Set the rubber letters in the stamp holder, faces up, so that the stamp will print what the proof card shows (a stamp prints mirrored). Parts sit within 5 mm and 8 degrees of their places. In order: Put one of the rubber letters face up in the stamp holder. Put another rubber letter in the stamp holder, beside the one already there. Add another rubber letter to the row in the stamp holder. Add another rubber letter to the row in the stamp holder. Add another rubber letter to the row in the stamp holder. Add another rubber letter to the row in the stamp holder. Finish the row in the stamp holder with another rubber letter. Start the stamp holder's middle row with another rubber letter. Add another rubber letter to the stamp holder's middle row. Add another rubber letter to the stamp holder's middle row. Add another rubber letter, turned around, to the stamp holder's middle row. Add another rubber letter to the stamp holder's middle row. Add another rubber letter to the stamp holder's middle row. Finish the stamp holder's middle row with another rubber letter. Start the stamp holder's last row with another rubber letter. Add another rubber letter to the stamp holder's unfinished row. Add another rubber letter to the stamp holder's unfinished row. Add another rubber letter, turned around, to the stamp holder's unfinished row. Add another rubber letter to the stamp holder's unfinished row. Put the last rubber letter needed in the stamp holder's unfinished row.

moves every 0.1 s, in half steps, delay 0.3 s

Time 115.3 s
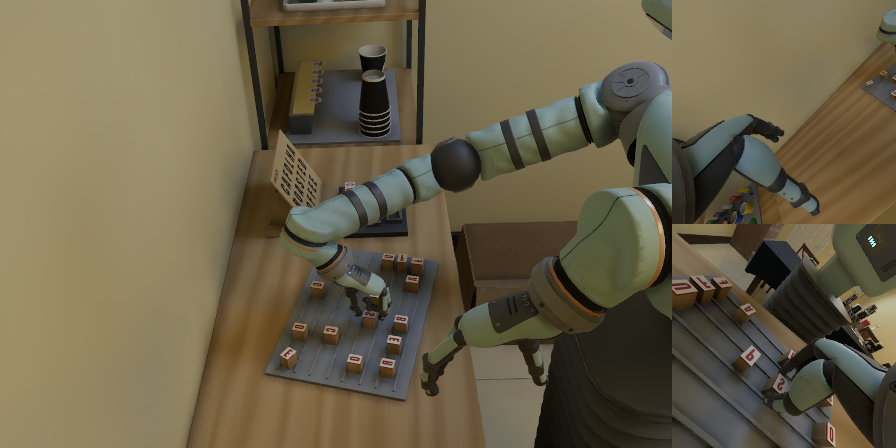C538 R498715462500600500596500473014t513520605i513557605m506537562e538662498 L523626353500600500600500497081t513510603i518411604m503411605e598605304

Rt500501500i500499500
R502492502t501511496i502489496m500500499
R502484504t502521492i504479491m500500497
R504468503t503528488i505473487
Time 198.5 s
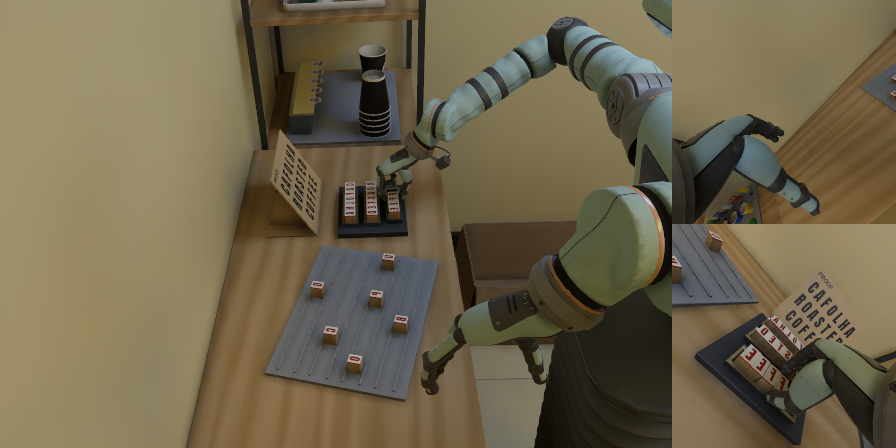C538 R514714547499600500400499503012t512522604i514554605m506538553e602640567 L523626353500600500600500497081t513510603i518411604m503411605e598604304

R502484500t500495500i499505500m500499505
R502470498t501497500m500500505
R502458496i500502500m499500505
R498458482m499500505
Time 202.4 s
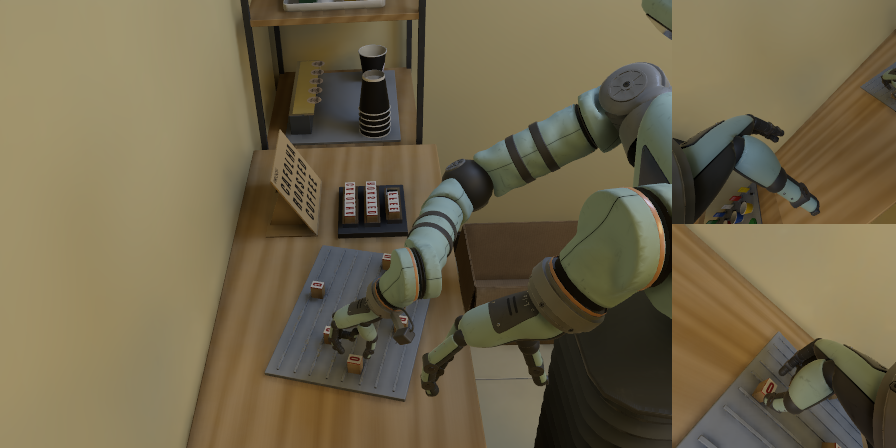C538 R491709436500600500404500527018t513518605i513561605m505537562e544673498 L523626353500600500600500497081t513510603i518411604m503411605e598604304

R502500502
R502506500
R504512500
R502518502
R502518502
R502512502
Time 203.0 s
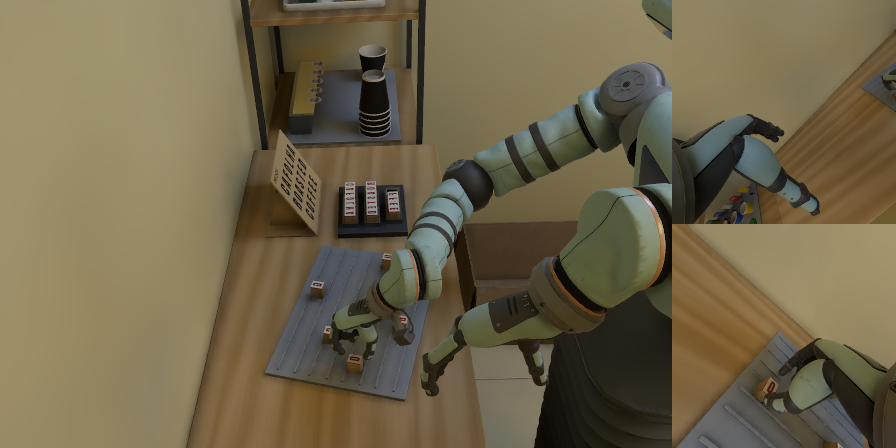C538 R491711436500600500404500527018t513518605i513561605m505537562e545674498 L523626353500600500600500497081t513510603i518411604m503411605e598604304

R502506502
hold
hold
hold
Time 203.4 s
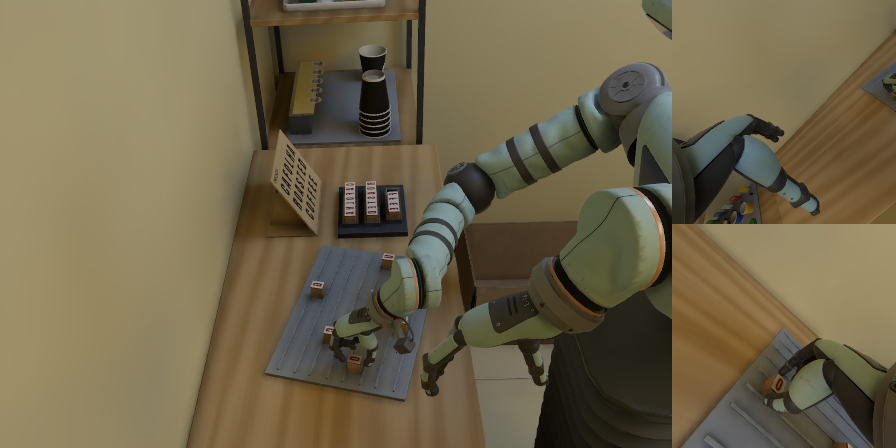C538 R491714436500600500404500527018t513518605i513561605m505537562e545675498 L523626353500600500600500497081t513510603i518411604m503411605e598604304

R502498502t500506500i500495500
hold
R502498502500502500500t500506500i500495500
Rt500505500i500495500
Rt500501500i500498500
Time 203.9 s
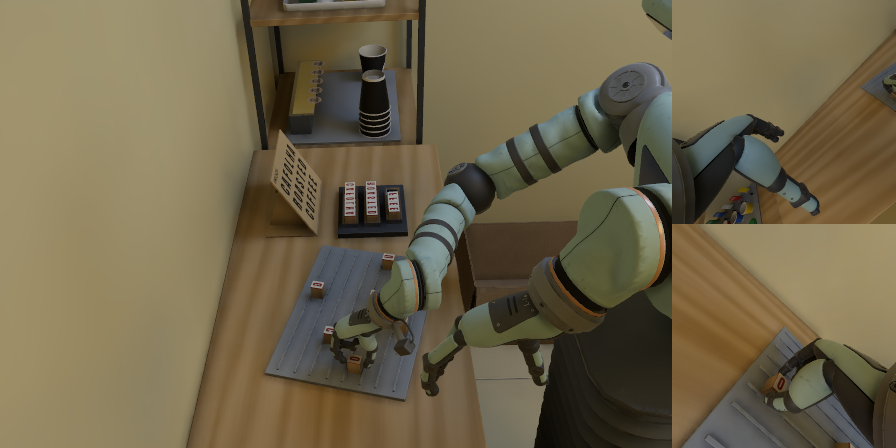C538 R491715436500600500404500527011t513523605i513557605m505537562e545675498 L523626353500600500600500497081t513510603i518411604m503411605e598604304

Rt501512496i501489497m500500499
R502492502t502522491i503479492m500500497
R502486502t503529487i505472487
R502468502m500500497e492486503
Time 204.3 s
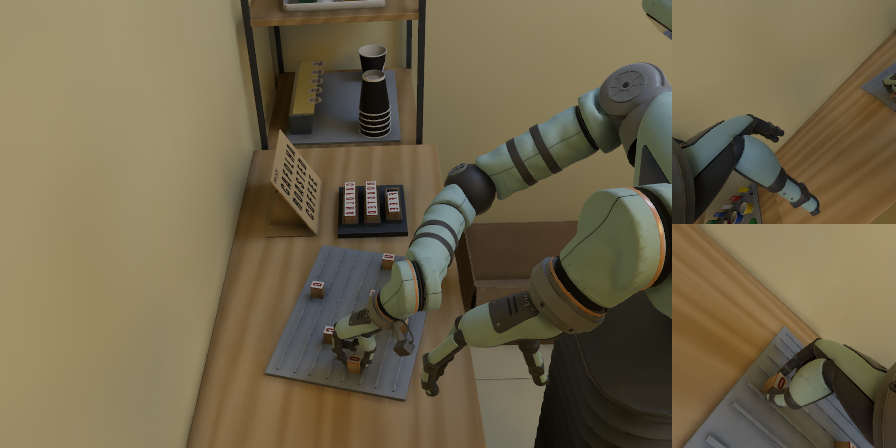C538 R491715436500600500404500528009t513525605i513555606m505537562e545675497 L523626353500600500600500497081t513510603i518411604m503411605e598604304

R502454502t503528488i506471487m500500497
R503448506
R506452515500498500500m500500497
R511466539
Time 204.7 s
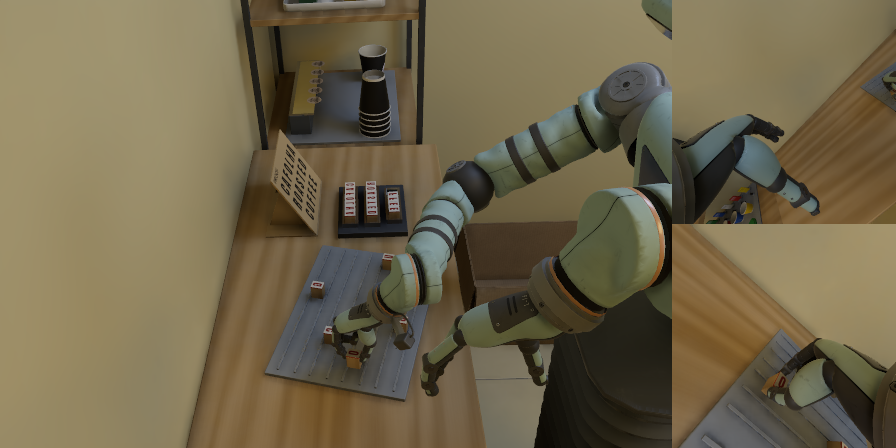C538 R491709436500600500404500528007t513527604i513555605m505537558e544673498 L523626353500600500600500497081t513510603i518411604m503411605e598604304

R514482563500496500500
R517492589500494500500t503528487m500500498
R521498608500494500500e533498605
R524498618500494500500e542490614
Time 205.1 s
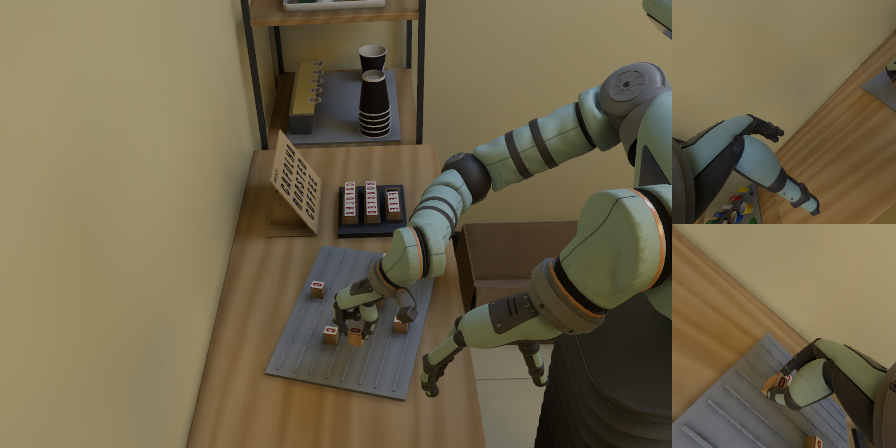C538 R493702444500600500403500526007t513526604i513554605m505537556e545673505 L523626353500600500600500497081t513510603i518411604m503411605e598604304

R524498620500492500500m500501498
R525498622500492500500
R525498622500492500500
R524498620502492500500
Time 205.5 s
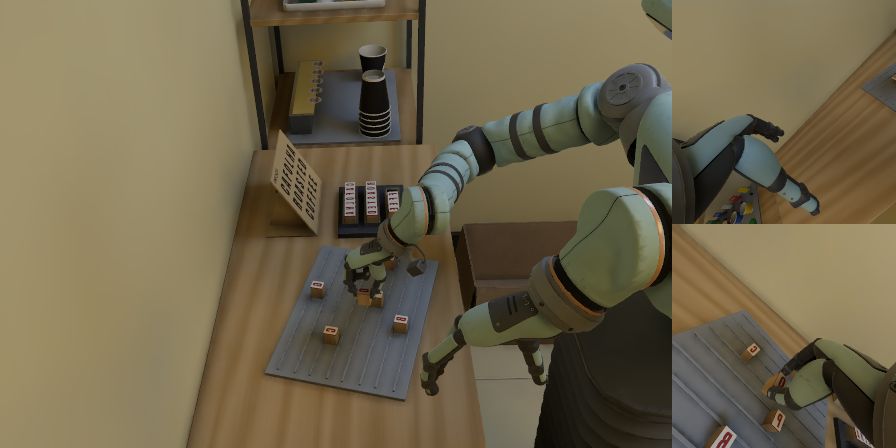C538 R498702469499600500402500521007t513527604i513555605m505537554e555671530 L523626353500600500600500497081t513510603i518411604m503411605e598605304

R524496620502494500500
R522496620500494498500
R522498620500492498500
R524498620502492500500
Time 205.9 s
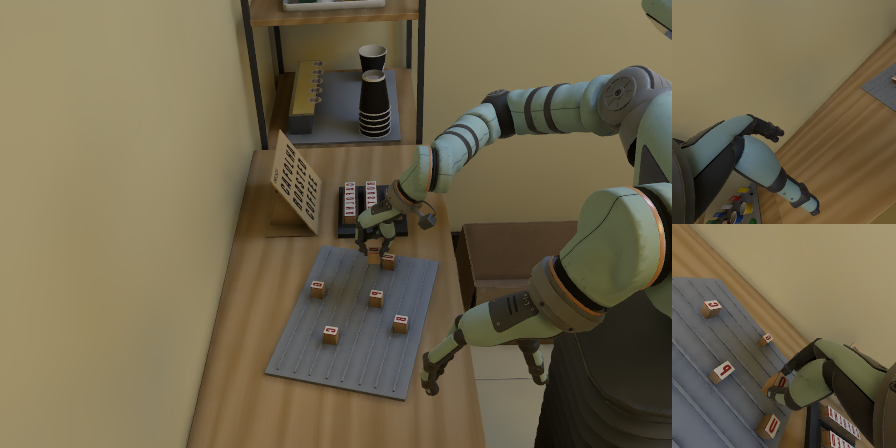C538 R503702495499600500401499515007t513527604i513555605m505538552e573664551 L523626353500600500600500497081t513510603i518411604m503411605e598605304

R524498620502494500500
R524498618500494500500
R522498616500492500500
R521496608500492500500
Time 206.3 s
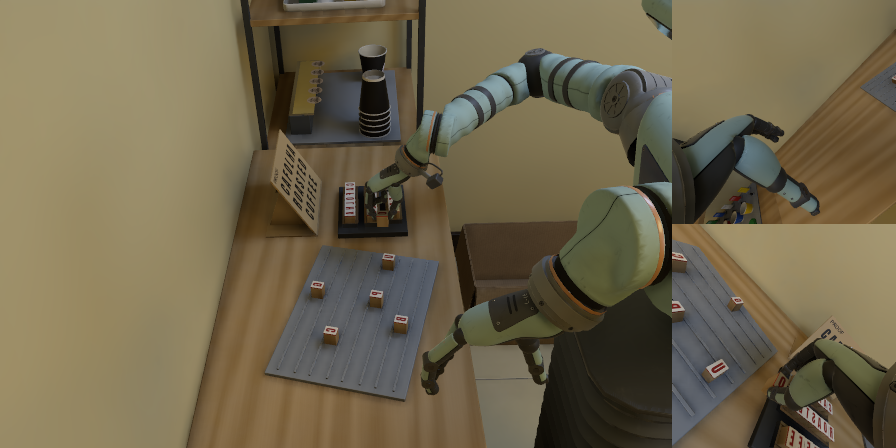C538 R508702522500600500400500509007t513527604i513555605m505538552e592649564 L523625353500600500600500497081t513510603i518411604m503411605e598604304

R519496594500494500500
R514500569
R509504543502498502500
R507510521
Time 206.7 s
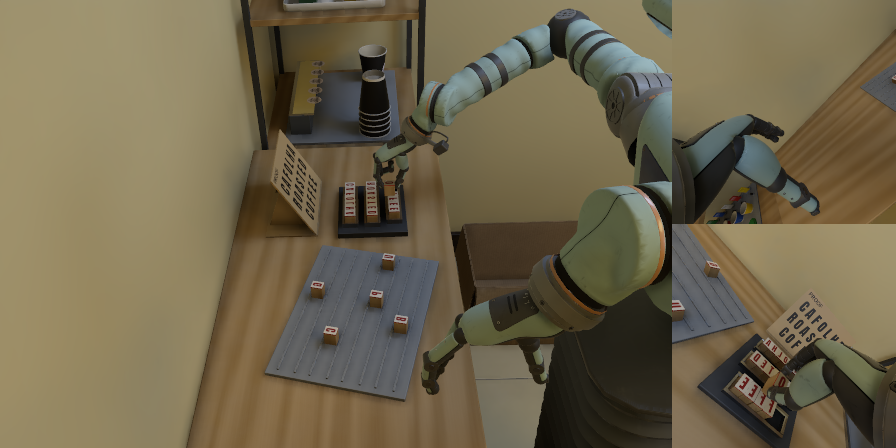C538 R513702546501600500400501503007t513527604i513555605m505538552e603633567 L523625353500600500600500497081t513510603i518411604m503411605e598604304

R503514506
R502508500
R502504500
hold
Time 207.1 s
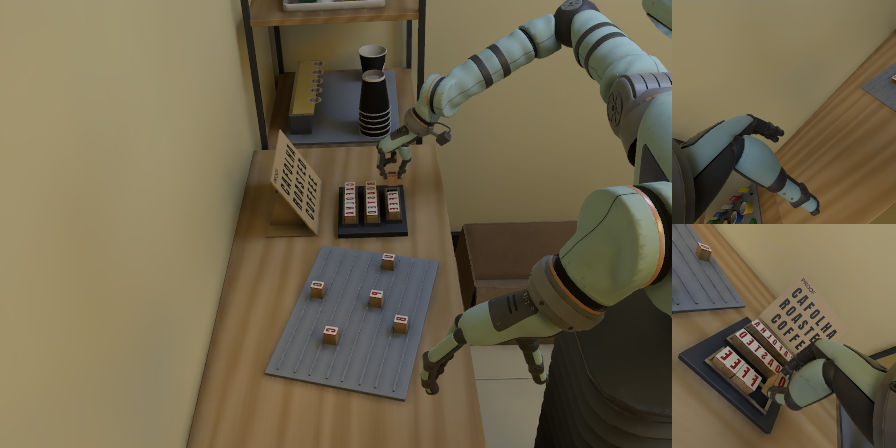C538 R514705553500600500400500502007t513527604i513555605m505538552e604632567 L523626353500600500600500497081t513510603i518411604m503411605e598604304

hold
Rt502527488i506471486
hold
R502496498498500500500
hold
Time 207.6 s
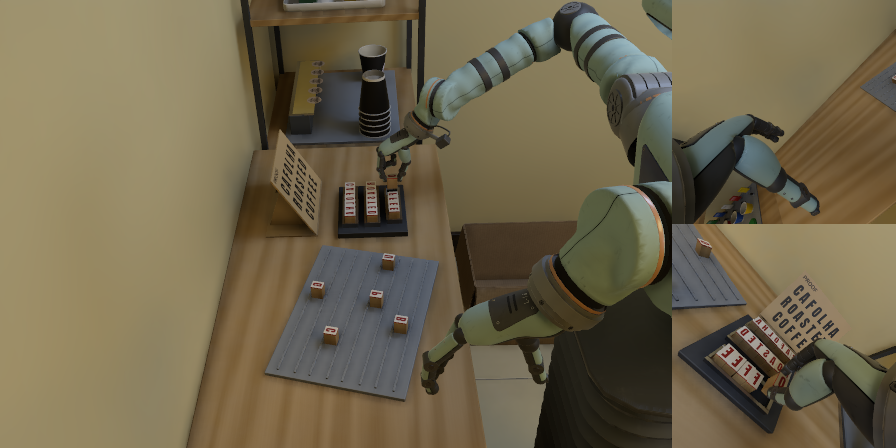C538 R514705553500600501400500502007t513527604i513555605m505538552e604633567 L523625353500600500600500497081t513510603i518411604m503411605e598604304

R504498500500498502500
R504502500501496508500
R504506498501494508500
R504512498
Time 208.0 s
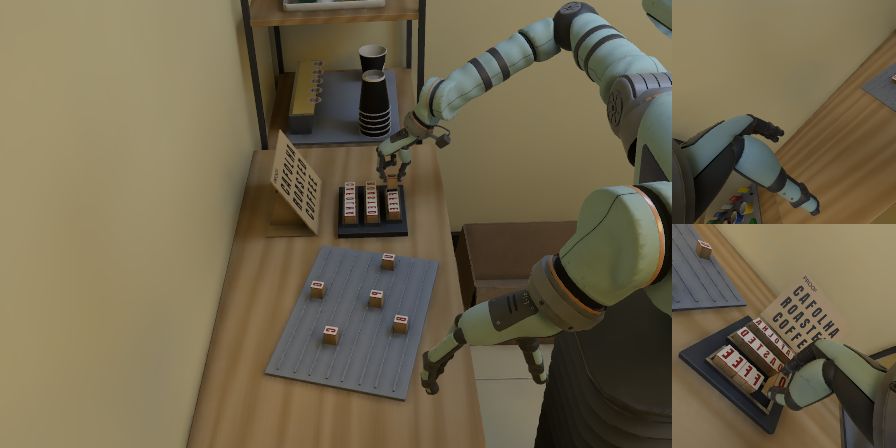C538 R514705552499600500400499502007t512527604i513554605m505538552e604633567 L523626353500600500600500497081t513510603i518411604m503411605e598604304

R502516498
R501518494
R501518494
R502516498
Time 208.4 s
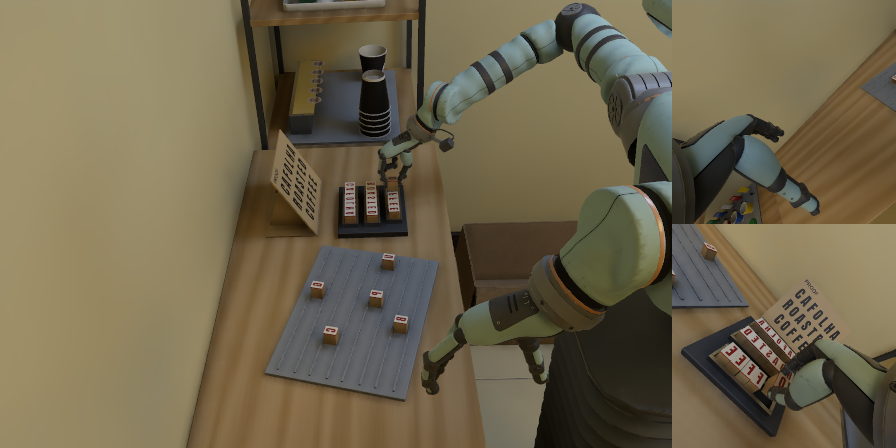C538 R515708552496600500400496499007t512527604i513554605m505538552e605635567 L523625353500600500600500497081t513510603i518411604m503411605e598604304

R502516500
R504516500
R502514500
R502510500
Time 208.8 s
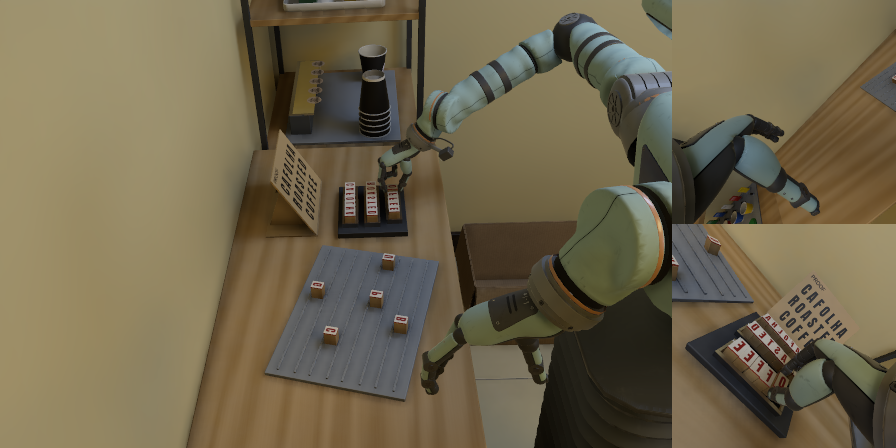C538 R514712551496600500400496499007t512526604i513554605m505538552e605640567 L523625353500600500600500497081t513510603i518411604m503411605e598604304

R502508500
hold
hold
R502508500498500500500
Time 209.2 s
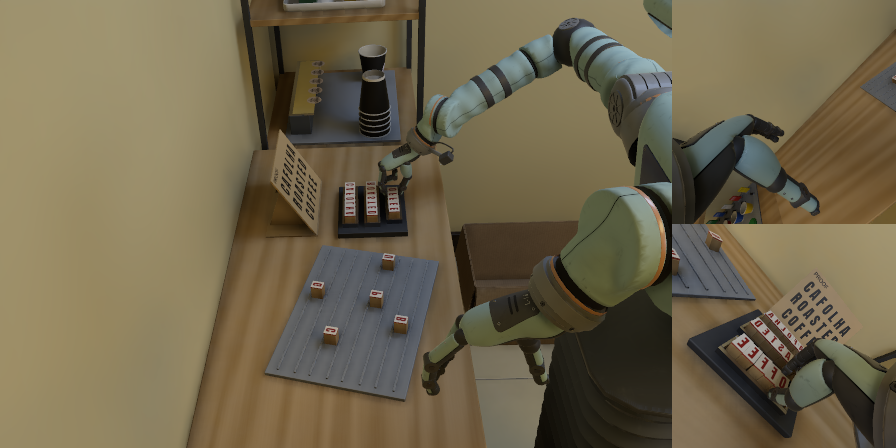C538 R514714551496600500400496499007t511526604i513554605m505538552e605641567 L523626353500600500600500497081t513510603i518411604m503411605e598604304

hold
hold
R502504500t502515496i503485495
R502500500t499500500i500499500
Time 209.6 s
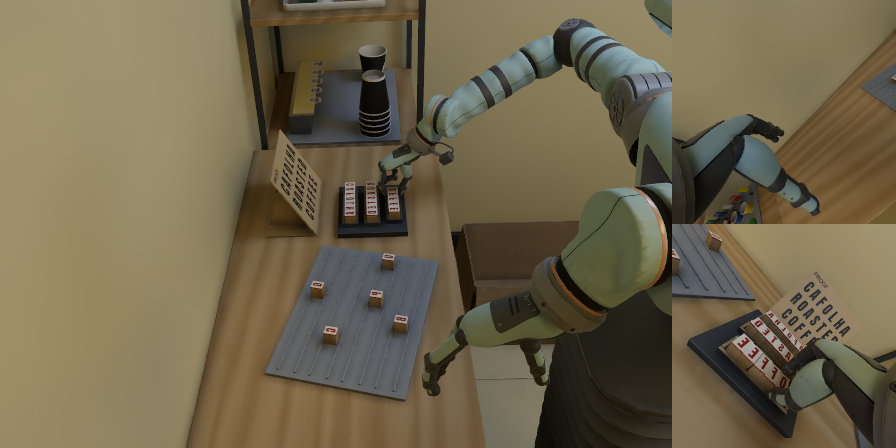C538 R514714551495600500400495499007t511526604i513554605m505538552e605641567 L524626353500600500600500497081t513510603i518411604m503411605e598604304

R502500500t500499500i500501500
R502498500t500499500i500501500
Rt500499500i500502500
Rt500498500i500502500
R502490500502500496500t501493500i500506500m500499504
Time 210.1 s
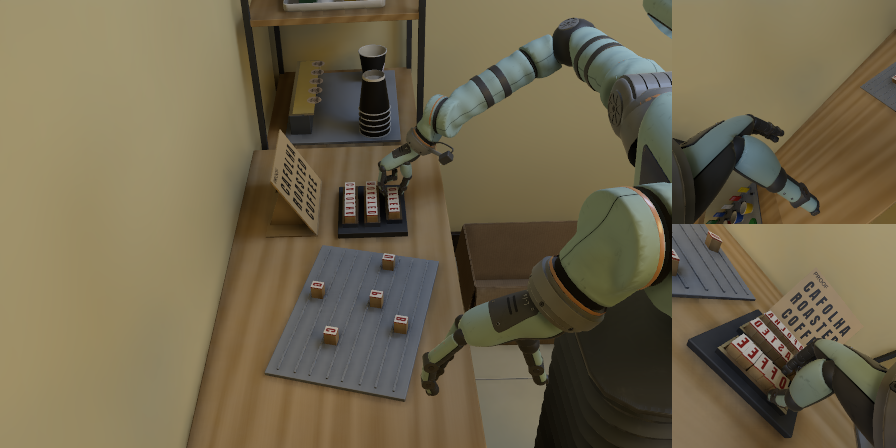C538 R514714551496600500400496499011t511524605i513556605m505538552e605641567 L523626353500600500600500497081t513510603i518411604m503411605e598604304

R502484500501500492500t501494500i500504500m500498506
R502470498499500494500t501497500i500502500m500498506
R500458496m500500505
R498458484500502500500t501500500m500501504
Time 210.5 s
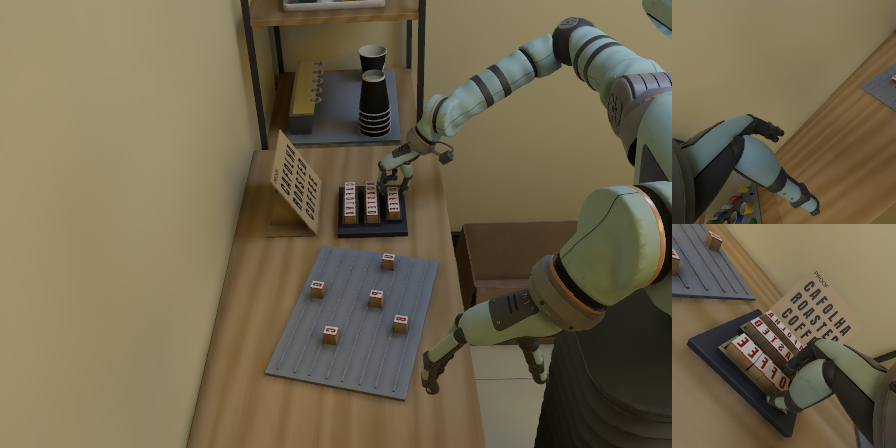C538 R514713552498600500400498499017t511520605i513560606m505537554e604639567 L523625353500600500600500497081t513510603i518411604m503411605e598604304

R492466469
R483478444500504500500
R476490420500506500500m500500501
R470496403500508500500
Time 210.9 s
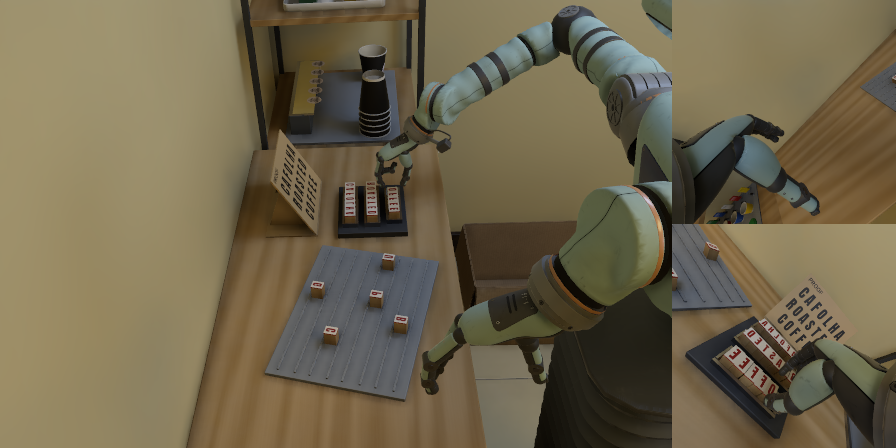C538 R513705548500600500400500500019t512518605i513561606m505536561e603634567 L523625353500600500600500497081t513510603i518411604m503411605e598604304

R467498395500508500500
R467496391498508500500
R467496391498510500500
R467496393500510500500
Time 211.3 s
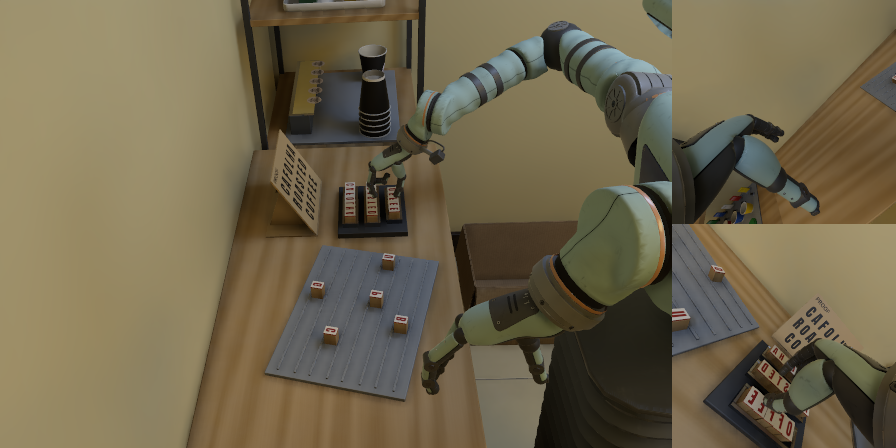C538 R507704531500600500400500505019t513518605i513561606m505536562e593648564 L523625353500600500600500497081t513510603i518411604m503411605e598604304

R467496393500508500500
R467496393500508500500
R469498393500508500500
R469498393500508500500
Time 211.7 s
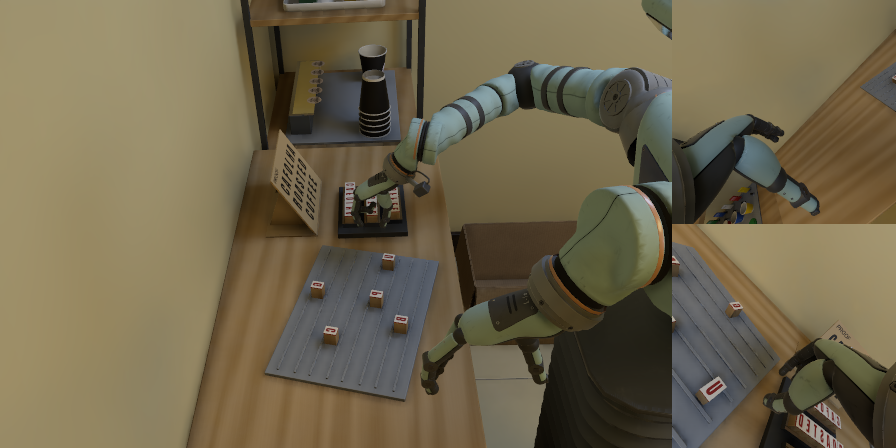C538 R499704507500600500401500513019t513518605i513561606m505536562e575662553 L523625353500600500600500497081t513510603i518411604m503411605e598604304

R467496393500508502500
R467496393500508502500
R467496395500508500500
R470498403500508500500
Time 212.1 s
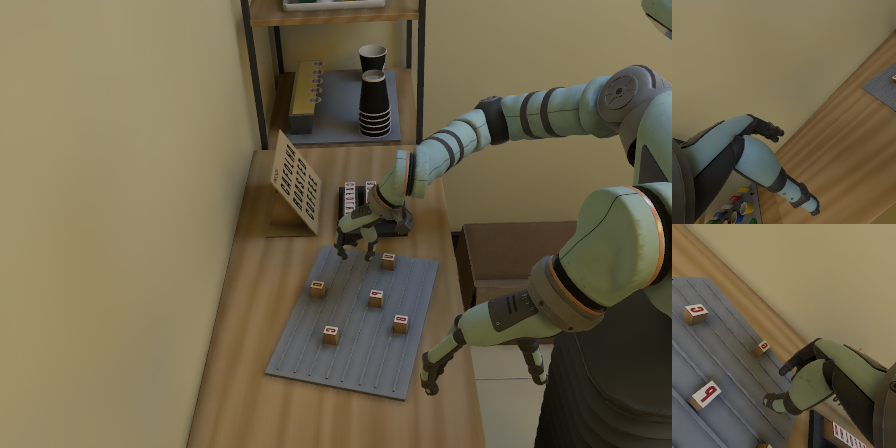C538 R491704483500600500402500519019t513518605i513561606m505536562e558670535 L523626353500600500600500497081t513510603i518411604m503411605e598604304

R476498414498508502500
R483502440498506502500e475494441
R490508463
R496516484
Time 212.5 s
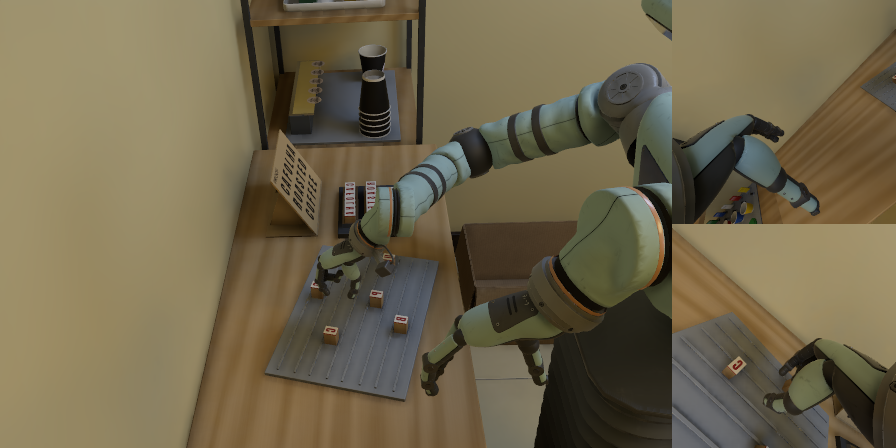C538 R483704460500600500403500525019t513518605i513561606m505536562e547671514 L523626353500600500600500497081t513510603i518411604m503411605e598604304

R502520498
R502514502
R502506502
hold
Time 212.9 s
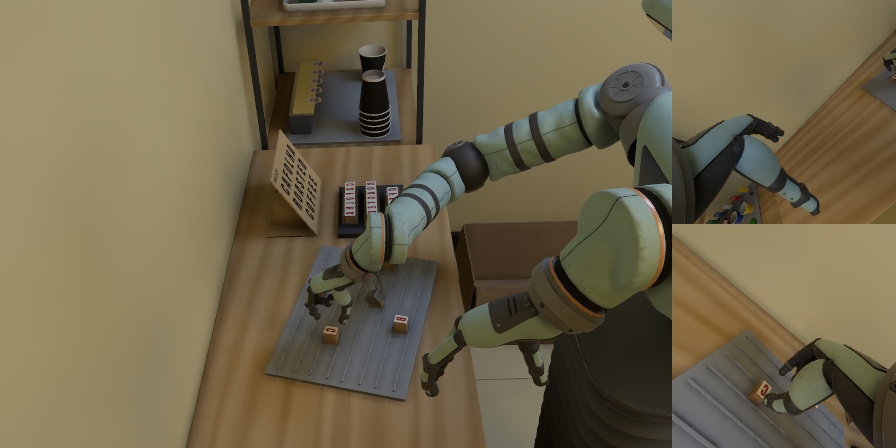C538 R481707452500600500404500527019t513518605i513561606m505536562e545672509 L523626353500600500600500497081t513510603i518411604m503411605e598604304

hold
hold
hold
R500504504500502500500
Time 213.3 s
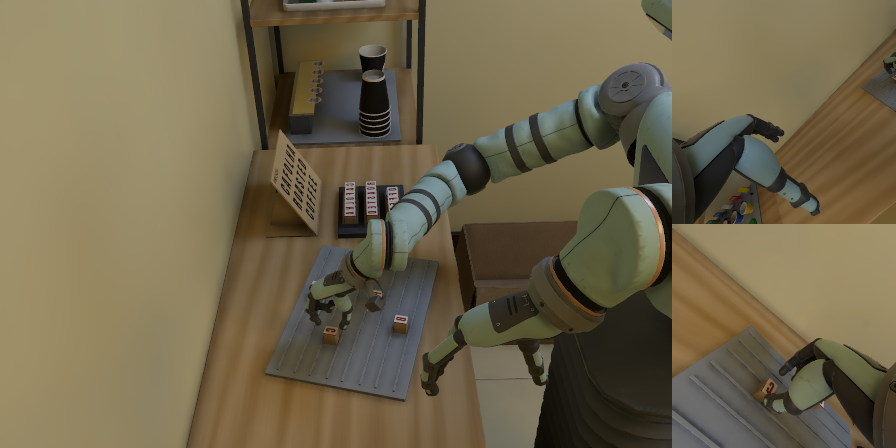C538 R481709452500600500404500527019t513518605i513561606m505536562e545672509 L523626353500600500600500497081t513510603i518411604m503411605e598605304

R500512504
R500518502
R502520502
R502516502
R502510502
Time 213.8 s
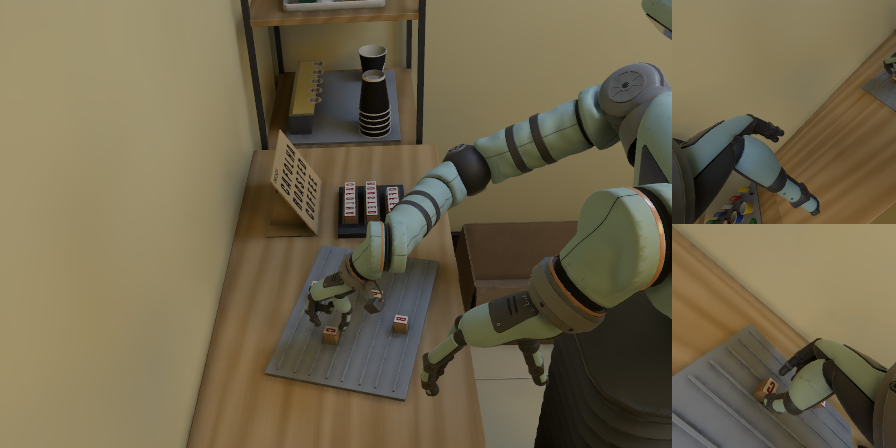C538 R481711452500600500404500528019t513518605i513561606m505536562e546673508 L523626353500600500600500497081t513510603i518411604m503411605e598604304

hold
R502498502
hold
hold
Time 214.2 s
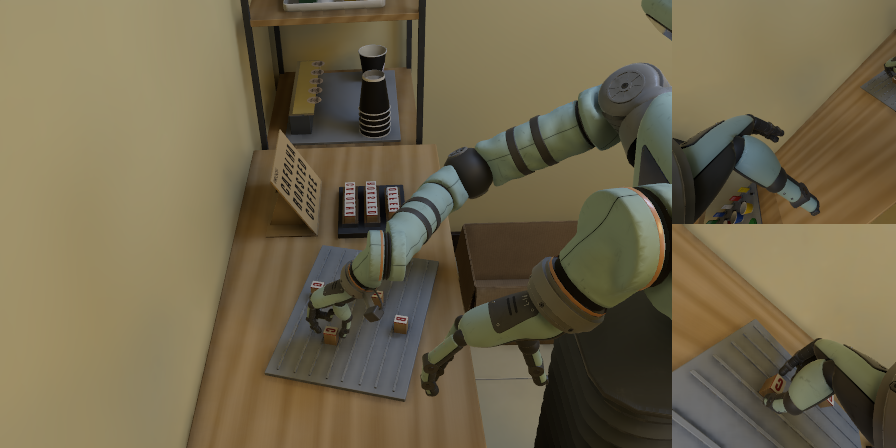C538 R481715452500600500404500528019t513518605i513561606m505536562e546674508 L523626353500600500600500497081t513510603i518411604m503411605e598605304

R502498502t500506500i500494500
hold
R502498502i500494500
Rt500505500i500494500
Rt500501500i500497500
Rt501511497i502489497m500500499
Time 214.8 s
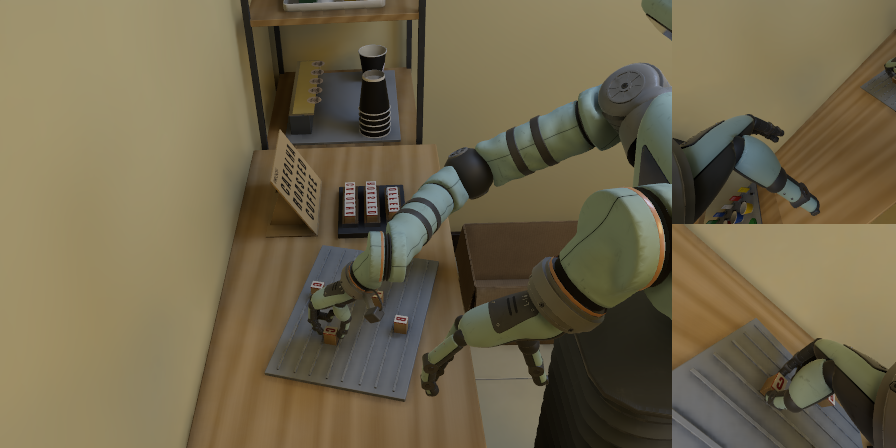C538 R481715453500600500404500528011t513523605i513556606m505536562e546674508 L523626353500600500600500497081t513510603i518411604m503411605e598605304

R502492502t502521492i504479491m500500497
R502484502t503529487i505472486
R502468502m500500497
R502454502t504529487i504472486m500500497
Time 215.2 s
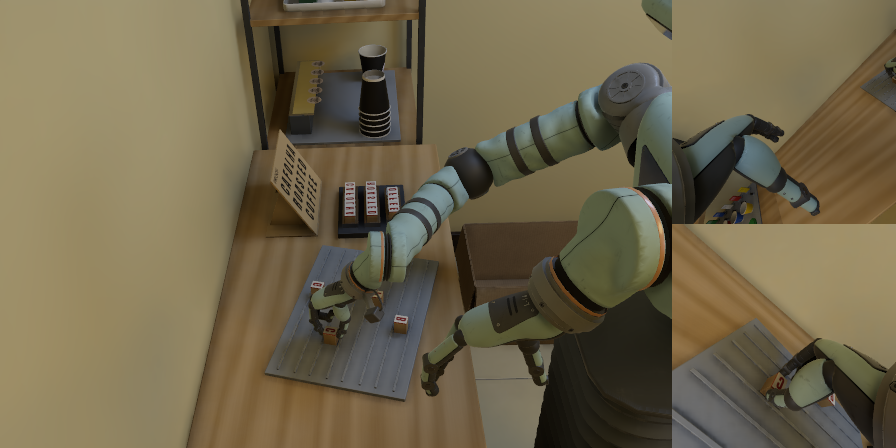C538 R481714452500600500404500528008t513524605i514553606m505536561e546674508 L523626353500600500600500497081t513510603i518411604m503411605e598605304

R505450505
R506452515t504528488m500500497e494482515
R512466535500498500500e502486534
R519482556500496500500
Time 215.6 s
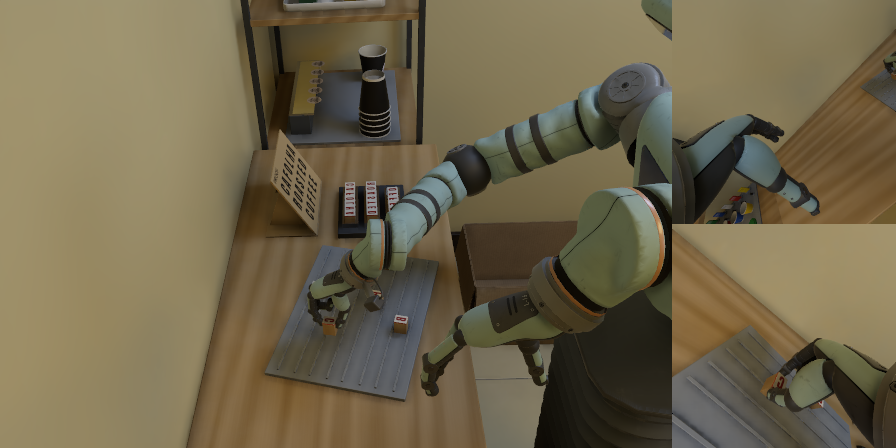C538 R481706453500600500404500528007t512525604i513553605m505537557e545672509 L523626353500600500600500497081t513510603i518411604m503411605e598605304

R526492580500494500500t504529487m500500498
R532496597500494498500
R535498607500494498500
R535498609500492500500m500501499
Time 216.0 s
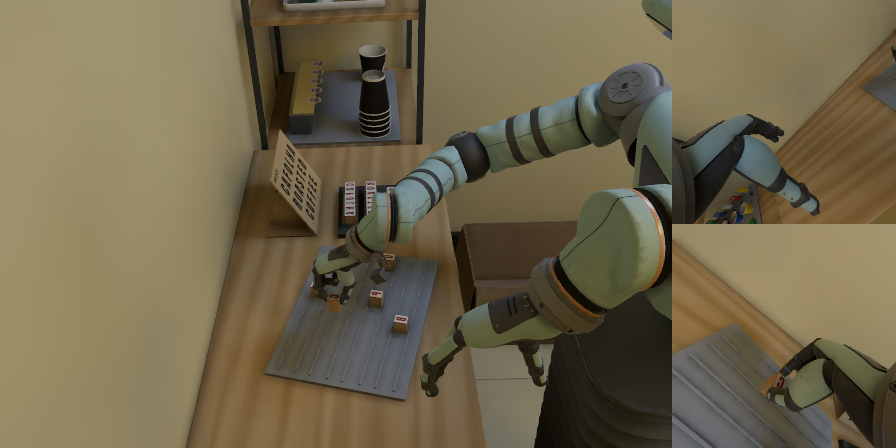C538 R485702464499600500403499525007t513525604i513553605m505537555e549670521 L523626353500600500600500497081t513510603i518411604m503411605e598604304

R535498609500492500500
R535498607500492500500
R533498607500492500500
R533498607502492500500
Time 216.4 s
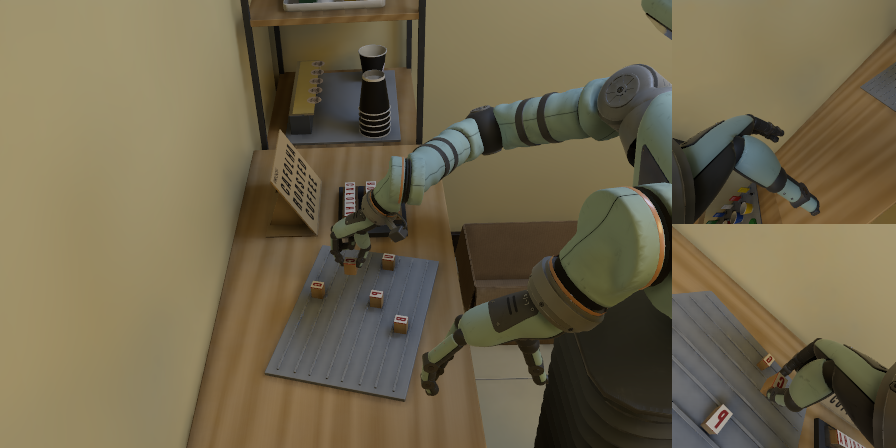C538 R492702488500600499402500519008t513525604i513553605m505537553e563668541 L523626353500600500600500497081t513510603i518411604m503411605e598605304

R535498609502494500500
R535498607500494498500
R533498607500492498500e572434546
R533498607500492500500
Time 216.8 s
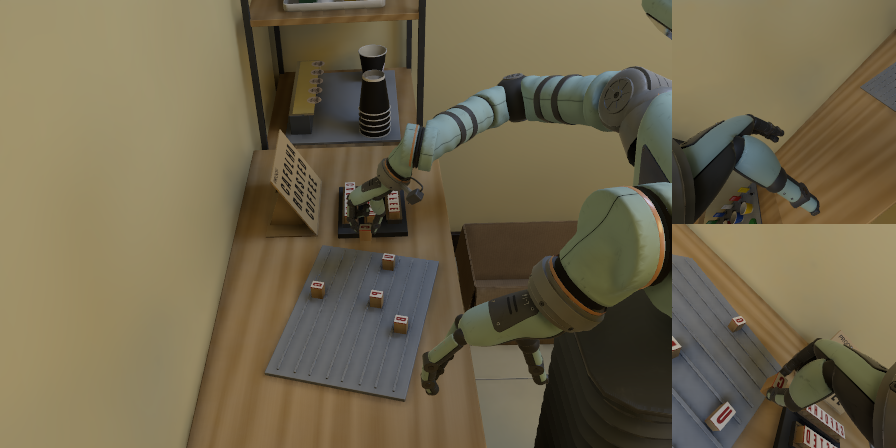C538 R500702512499600500401499513008t513525604i513553605m505538553e581659557 L523626353500600500600500497081t513510603i518411604m503411605e598604304

R535498607500494500500
R535498605500494500500
R532496597500492500500
R528496585502494500500
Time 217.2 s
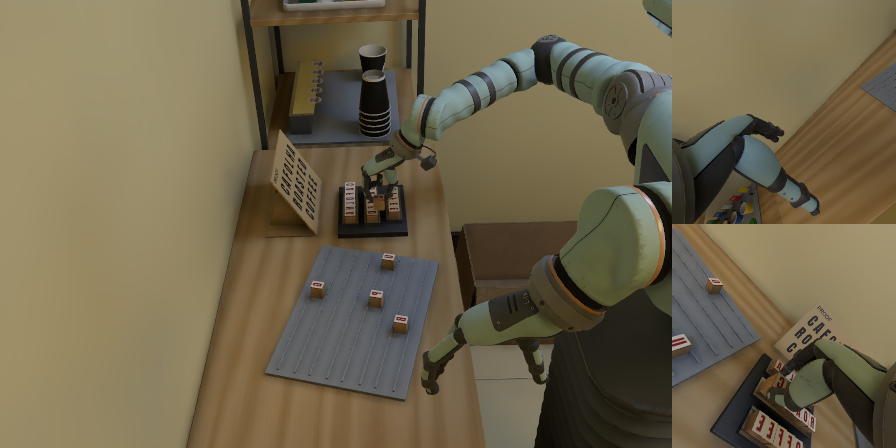C538 R509702539500600499400500507008t513525604i513553605m505538553e597644566 L523626353500600500600500497081t513510603i518411604m503411605e598604304

R520500562502496500500
R513504539
R508510519
R505512505
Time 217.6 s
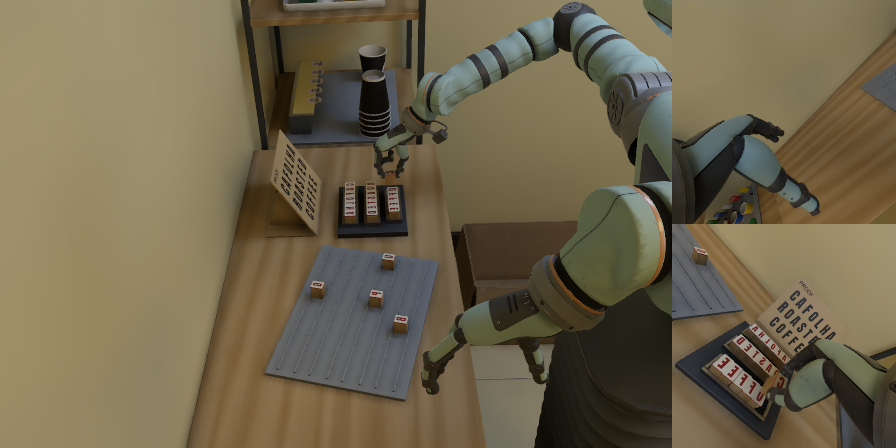C538 R514702555500600500400500503008t513525604i513553605m505538553e604632567 L523625353500600500600500497081t513510603i518411604m503411605e598604304

R502508500
R502504498
hold
hold
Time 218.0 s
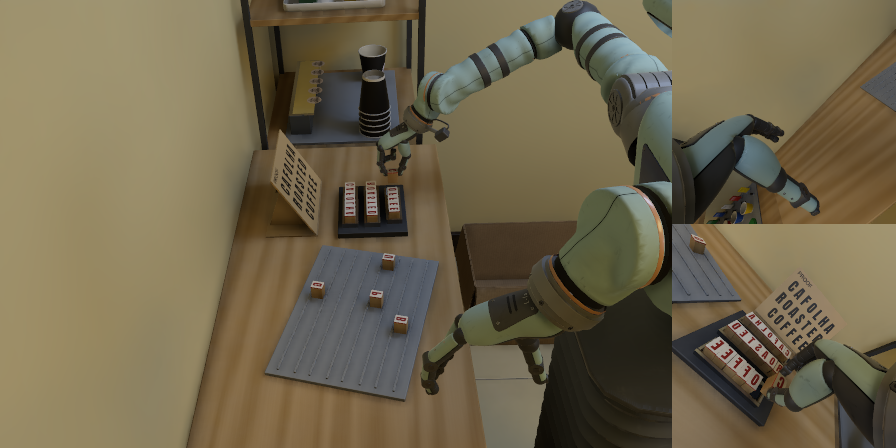C538 R514705557500600500400501503008t513525604i513553605m505538553e605633567 L523625353500600500600500497081t513510603i518411604m503411605e598604304

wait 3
R502498498
R502498496
hold
hold
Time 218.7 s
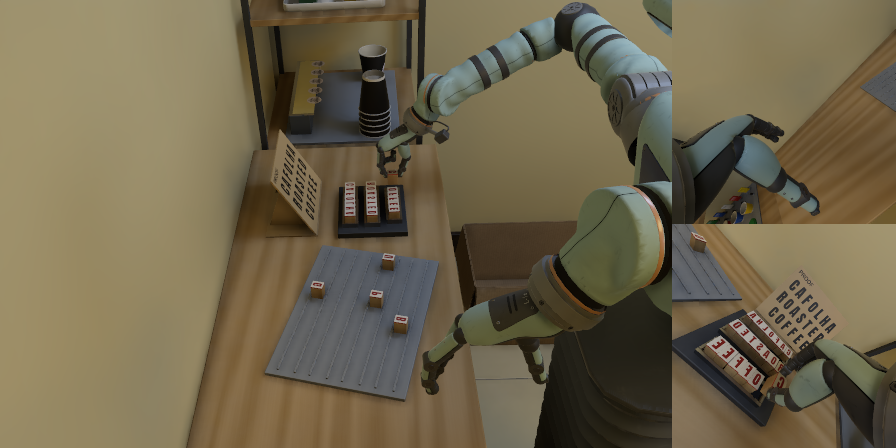C538 R514705557501600500400501503008t513525604i513553605m505538553e605633567 L523625353500600500600500497081t513510603i518411604m503411605e598604304

R502496500
R502496500500500502500
R502500502499500506500
R502502504499500508500
R502508502
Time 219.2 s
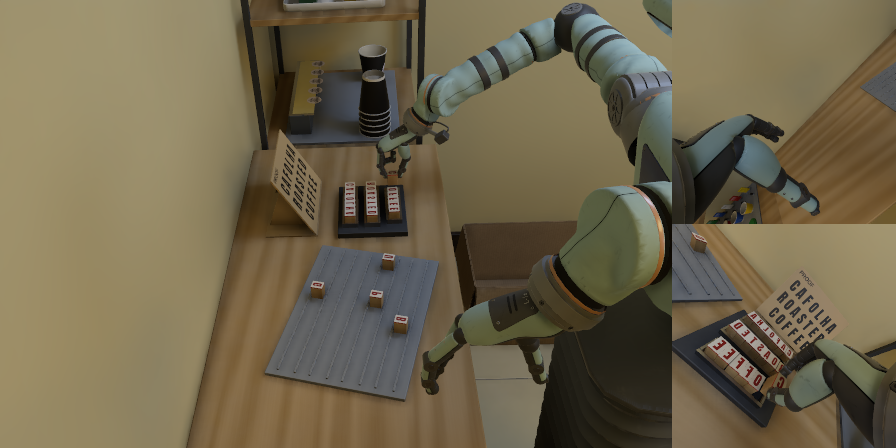C538 R514705556500600500400500503008t513525604i513553605m505538553e605633567 L523625353500600500600500497081t513510603i518411604m503411605e598604304

R502514498
R502516496
R502516496
R502516496
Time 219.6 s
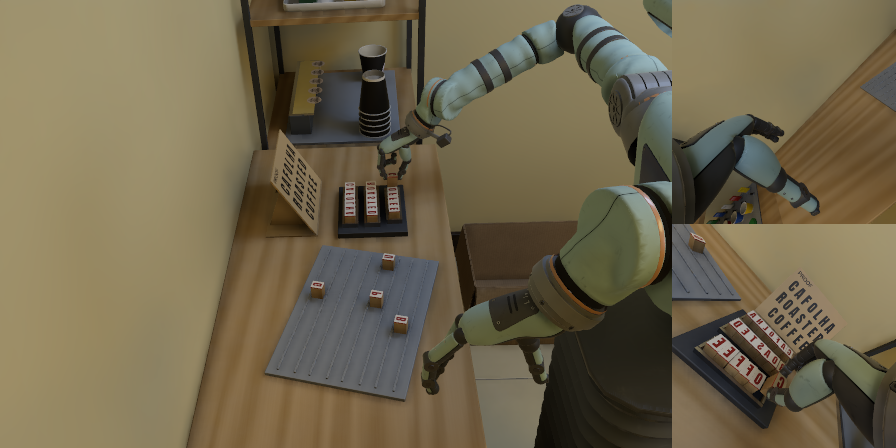C538 R514709557497600500400497503008t513525604i513553605m505538553e606635567 L523625353500600500600500497081t513510603i518411604m503411605e598604304

R502516498
R502516498
R504518500
R502516500
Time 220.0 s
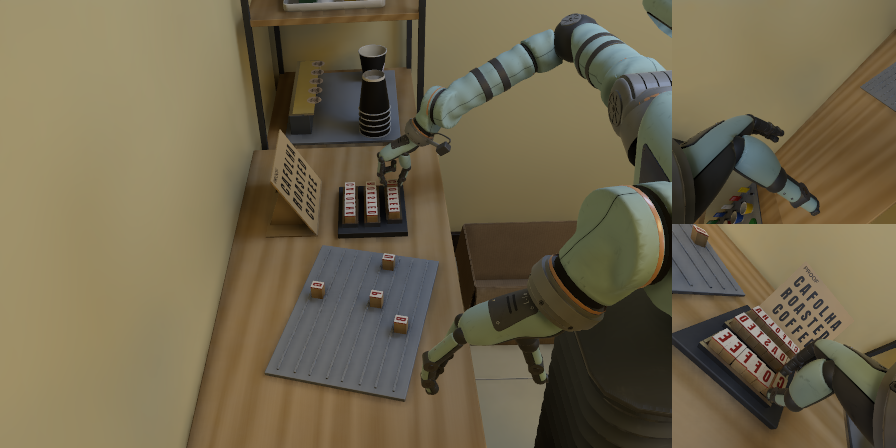C538 R514712556496600500400496503008t513525604i513553605m505538553e606639567 L523625353500600500600500497081t513510603i518411604m503411605e598604304

R502510500
hold
R502506500
hold
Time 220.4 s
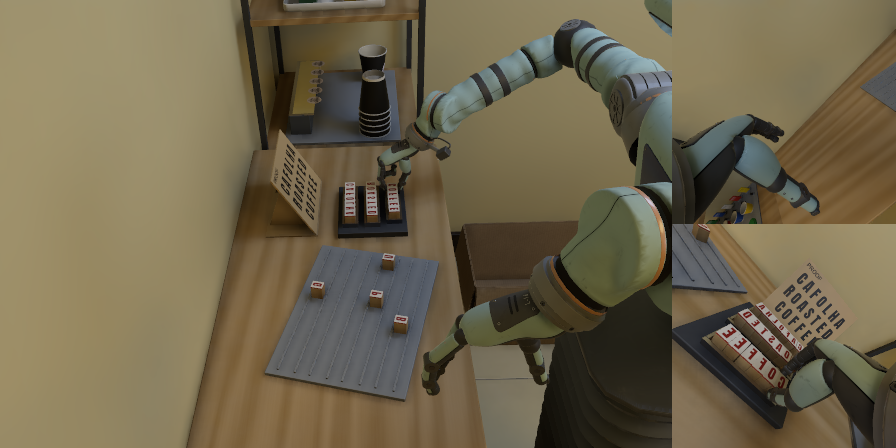C538 R514714556496600500400496503008t512525604i513553605m505538553e605642567 L523626353500600500600500497081t513510603i518411604m503411605e598604304

hold
R502504500t502515495i502485495
R502500500t500499500i500499500
Ri500501500
R502498500t500499500i500501500
Rt500499500i500502500
R504494500t500498500i500502500
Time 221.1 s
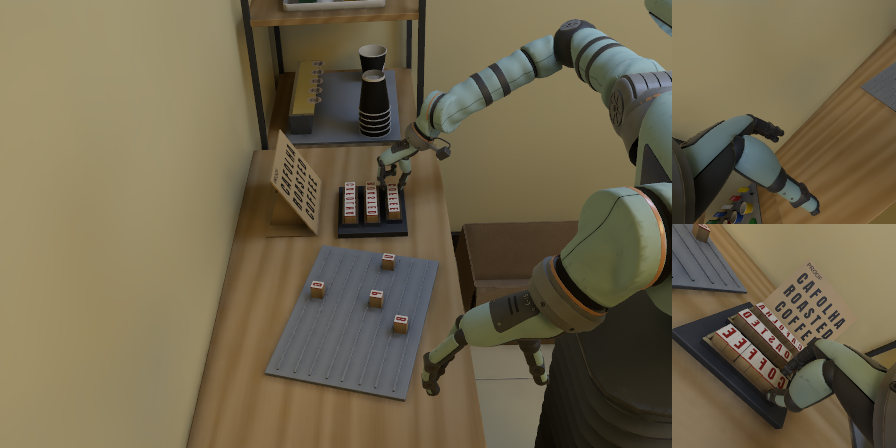C538 R514714556497600500400497503010t512523604i513554605m505538553e605642567 L523626353500600500600500497081t513510603i518411604m503411605e598604304

R504490500t500496500i500504500m500500502
R502488500t500497500m500499506
Ri500502500m500498506
Rm500499506
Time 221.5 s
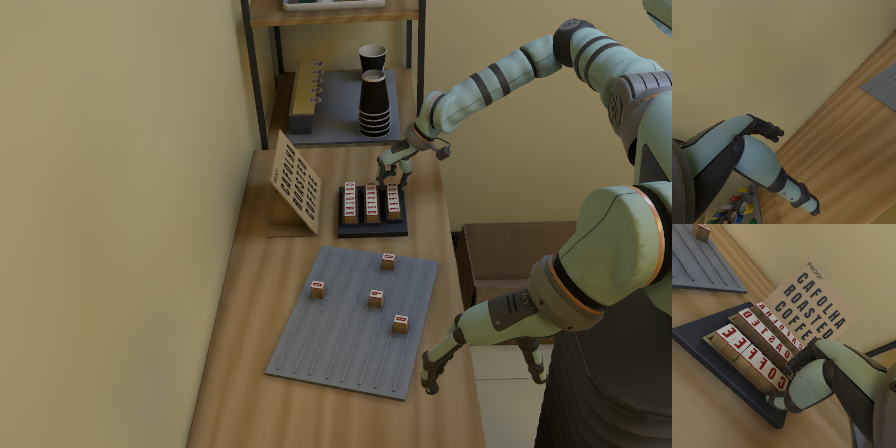C538 R514714556497600500400497503013t512521604i513557606m505538553e606641567 L523625353500600500600500497081t513510603i518411604m503411605e598604304

R502496500t501500500m500500502
Rm500500502
Rm500500502
hold
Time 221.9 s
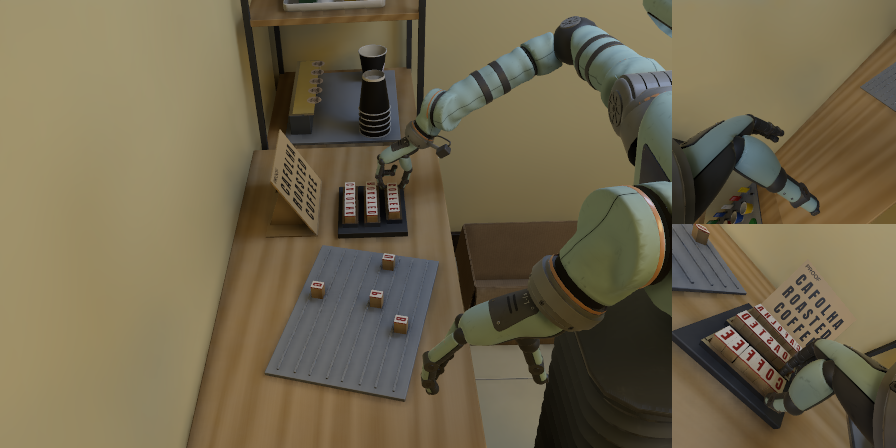C538 R514713556497600500400497503016t512519604i513559606m505536560e606640567 L523625353500600500600500497081t513510603i518411604m503411605e598604304

Rt500503500i500496500m500501501
Rt500505500i500494500
Ri500494500
Rt500504500i501494500
Rt500499500i500497499
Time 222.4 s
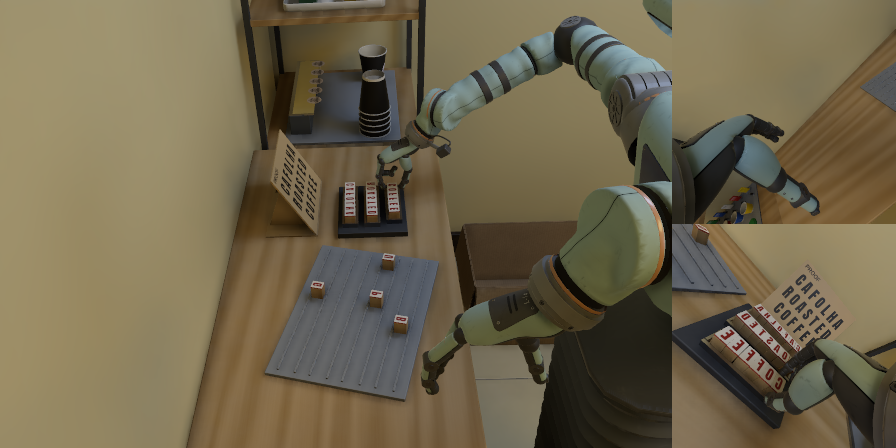C538 R514713556497600500400497503013t513521604i513556606m506536562e606640567 L523625353500600500600500497081t513510603i518411604m503411605e598604304

Rt501510497i502487496m500500499
Rt502521493i504478491m500500497
Rt503528488i506472486
Rm500500497
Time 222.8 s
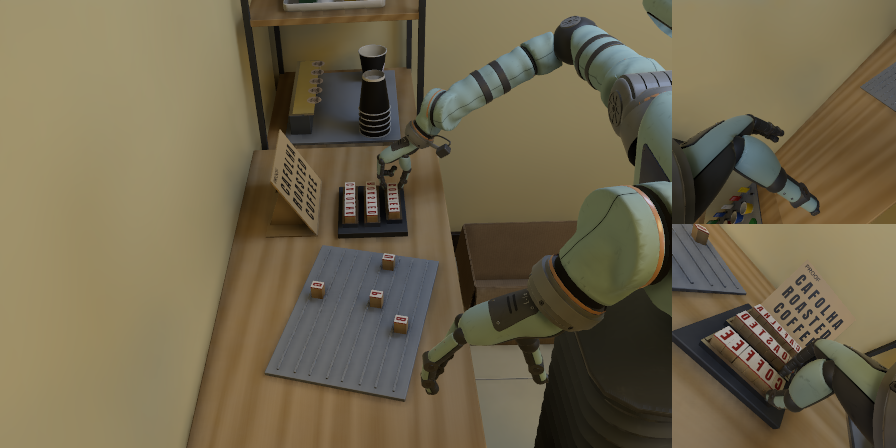C538 R514713556497600500400497503010t513523604i513554606m506537562e606640567 L523626353500600500600500497081t513510603i518411604m503411605e598604304

R502500498t502527489i502472486m500500497
R502504498
R502508500t504528488m500500497
R502510500
